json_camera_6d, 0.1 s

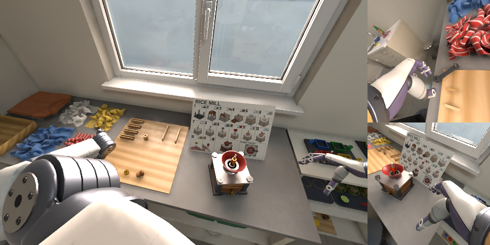R 469 192 568, -43 70 57, -17 -68 71, 96, tips 15 -12 123, 21 106 124, 4 106 125, -13 107 122, -28 104 102. L -421 240 741, -1 71 70, 93 -25 27, 40, tips 15 -19 124, 23 -75 125, 6 -75 125, -10 -40 66, -21 -39 60. Base. Camera 754, 0 -72 -69
{"right": {"position": [0.469, 0.192, 0.568], "rotation": [-0.888, -0.209, -0.410, -0.169, -0.680, 0.713], "gripper": 0.096, "thumb": [0.015, -0.012, 0.123], "index": [0.021, 0.106, 0.124], "middle": [0.004, 0.106, 0.125], "ring": [-0.013, 0.107, 0.122], "little": [-0.028, 0.104, 0.102]}, "left": {"position": [-0.421, 0.240, 0.741], "rotation": [-0.369, -0.654, 0.660, 0.929, -0.251, 0.270], "gripper": 0.040, "thumb": [0.015, -0.019, 0.124], "index": [0.023, -0.075, 0.125], "middle": [0.006, -0.075, 0.125], "ring": [-0.010, -0.040, 0.066], "little": [-0.021, -0.039, 0.060]}, "base": [0.000, 0.000, 0.000]}

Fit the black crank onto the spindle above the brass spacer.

{"right": {"position": [0.469, 0.192, 0.567], "rotation": [-0.888, -0.209, -0.410, -0.169, -0.680, 0.714], "gripper": 0.096, "thumb": [0.015, -0.012, 0.123], "index": [0.021, 0.106, 0.124], "middle": [0.004, 0.106, 0.125], "ring": [-0.013, 0.107, 0.122], "little": [-0.028, 0.104, 0.102]}, "left": {"position": [-0.439, 0.240, 0.746], "rotation": [-0.418, -0.643, 0.642, 0.908, -0.279, 0.311], "gripper": 0.040, "thumb": [0.015, -0.019, 0.124], "index": [0.023, -0.076, 0.125], "middle": [0.006, -0.074, 0.125], "ring": [-0.010, -0.040, 0.066], "little": [-0.021, -0.039, 0.059]}, "base": [0.000, 0.000, 0.000]}
